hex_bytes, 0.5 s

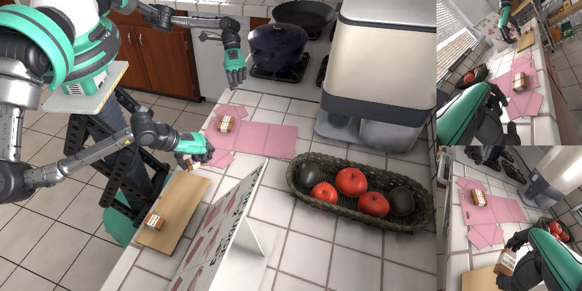R -116 637 547, 1 100 0, 89 -1 46, 45, tips 15 13 124, 24 74 125, 6 74 125, -10 42 56, -22 42 51. L -3 656 911, 0 99 -17, -7 17 98, 18, tips 17 -24 106, 17 -70 108, 6 -43 74, -10 -40 66, -21 -39 60. Base. Camera 723, -6 72 69, 100 8 0

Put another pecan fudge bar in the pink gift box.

ACEB0A80F8027F7C1EAE4800800800800800800800800800800800800800800800800800800800800800CF9800800800800800800800800800800800800800800800800800800
